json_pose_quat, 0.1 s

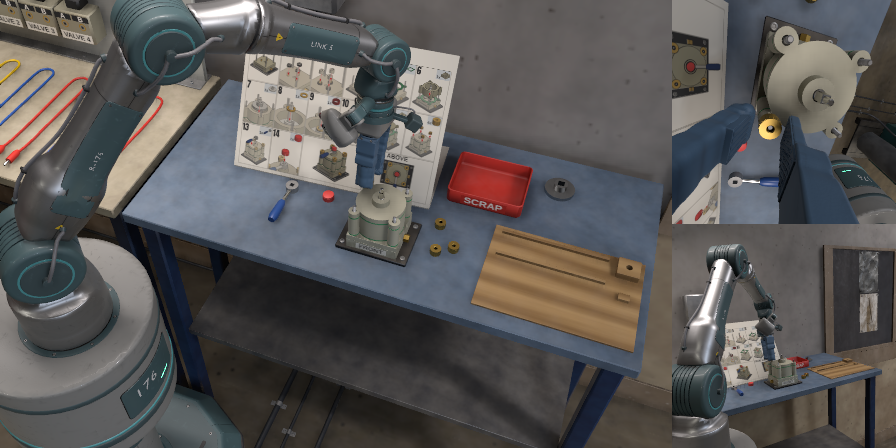R 440 397 118, -1 -20 -98, -7 -98 20, 29. Base. Camera 730 -508 1055, -24 62 -75, 94 35 -1
{"arm": {"position": [0.440, 0.397, 0.118], "rotation": [0.102, 0.994, -0.034, -0.003], "gripper": 0.029}, "base": [0.000, 0.000, 0.000]}

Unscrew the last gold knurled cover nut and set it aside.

{"arm": {"position": [0.433, 0.399, 0.119], "rotation": [0.099, 0.951, -0.290, -0.030]}}
